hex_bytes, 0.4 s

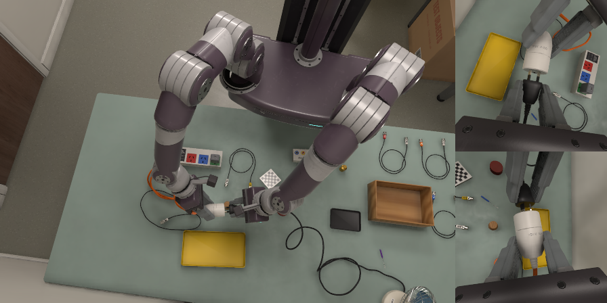R -57 956 126, 46 81 -36, 10 -45 -89, 39. L 25 957 130, -55 83 0, -9 -6 99, 28. Base. Camera 1175, 0 95 31, 100 0 0

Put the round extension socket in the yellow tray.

800800800800800800FC183780582480280A803CEF800800800
